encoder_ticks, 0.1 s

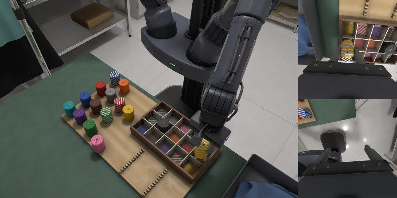R joints -10 -13 -13 121 -24 73 5, 281 -300 261, 0 0 -100, 0 -100 0, 110. L joints 20 28 -12 92 -15 51 -17, 434 447 116, 0 0 -100, 8 -100 0, 44. Torso joints 501. Base. Camera 806 611 780, -43 -49 -76, -75 66 -1
1933,1896,1904,3423,1774,2877,2106,110,2277,2362,1909,3097,1878,2631,1850,44,501,0,0,2048

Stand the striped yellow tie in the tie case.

1933,1896,1904,3424,1774,2877,2106,110,2289,2396,1908,3107,1879,2584,1850,39,501,0,0,2048
